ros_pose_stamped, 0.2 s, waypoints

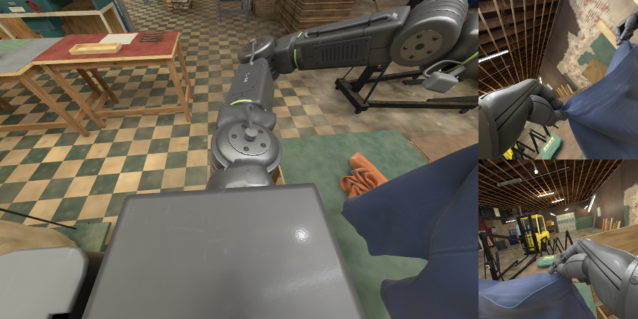R 497 -100 521, 36 79 -50, 92 -22 31, 0, tips 14 48 101, 20 38 104, 4 32 101, -8 36 47, -18 35 43. L 500 224 522, 52 -38 -76, -62 44 -64, 0, tips 12 -33 105, 18 -43 106, 3 -42 107, -10 -38 102, -23 -39 92. Base. Head 86 55. Camera 59 73 680, 4 57 -82, 100 -7 0
right_pose: {position: {x: 0.4975, y: -0.1001, z: 0.5206}, orientation: {x: -0.629, y: -0.594, z: -0.464, w: 0.191}}
right_gripper: {position: 0.0000}
right_thumb: {thumb_x: 0.0137, thumb_y: 0.0483, thumb_z: 0.1013}
right_index: {index_x: 0.0201, index_y: 0.0378, index_z: 0.1039}
right_middle: {middle_x: 0.0042, middle_y: 0.0319, middle_z: 0.1006}
right_ring: {ring_x: -0.0081, ring_y: 0.0360, ring_z: 0.0468}
right_little: {little_x: -0.0184, little_y: 0.0352, little_z: 0.0427}
left_pose: {position: {x: 0.5000, y: 0.2236, z: 0.5216}, orientation: {x: -0.430, y: 0.835, z: -0.306, w: 0.156}}
left_gripper: {position: 0.0000}
left_thumb: {thumb_x: 0.0123, thumb_y: -0.0331, thumb_z: 0.1047}
left_index: {index_x: 0.0181, index_y: -0.0429, index_z: 0.1057}
left_middle: {middle_x: 0.0027, middle_y: -0.0424, middle_z: 0.1070}
left_ring: {ring_x: -0.0104, ring_y: -0.0379, ring_z: 0.1021}
left_little: {little_x: -0.0228, little_y: -0.0394, little_z: 0.0919}
base: {forward: 0.0000, left: 0.0000, turn_left: 0.000}
head: {pan: 1.501, tilt: 0.958}

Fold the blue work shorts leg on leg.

right_pose: {position: {x: 0.4971, y: -0.1003, z: 0.5209}, orientation: {x: -0.629, y: -0.594, z: -0.463, w: 0.191}}
right_thumb: {thumb_x: 0.0209, thumb_y: 0.0824, thumb_z: 0.0722}
right_index: {index_x: 0.0117, index_y: 0.0182, index_z: 0.0918}
right_middle: {middle_x: 0.0022, middle_y: 0.0186, middle_z: 0.0900}
right_ring: {ring_x: -0.0082, ring_y: 0.0358, ring_z: 0.0470}
right_little: {little_x: -0.0179, little_y: 0.0345, little_z: 0.0433}
left_pose: {position: {x: 0.4996, y: 0.2237, z: 0.5220}, orientation: {x: -0.430, y: 0.835, z: -0.306, w: 0.157}}
left_thumb: {thumb_x: 0.0213, thumb_y: -0.0789, thumb_z: 0.0701}
left_index: {index_x: 0.0147, index_y: -0.0163, index_z: 0.0897}
left_middle: {middle_x: 0.0052, middle_y: -0.0249, middle_z: 0.0963}
left_little: {little_x: -0.0229, little_y: -0.0401, little_z: 0.0919}
base: {forward: -0.0001, left: 0.0000, turn_left: 0.000}
